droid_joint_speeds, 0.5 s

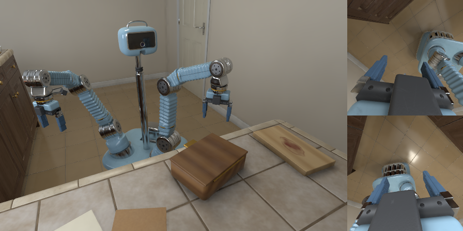R joints -22 10 2 68 -20 109 19, 424 -203 839, 0 0 -100, 0 -100 0, 94. L joints 79 -25 12 76 -3 110 -68, 151 474 866, 0 0 -100, 0 -100 0, 94. Torso joints 162. Camera 975 576 1320, -82 -30 -48, -34 94 -1

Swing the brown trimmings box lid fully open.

[0.00, -0.01, -0.01, 0.03, 0.00, -0.02, 0.00, 0.00, 0.00, -0.01, -0.01, 0.03, 0.00, -0.02, 0.00, 0.00, 0.042]
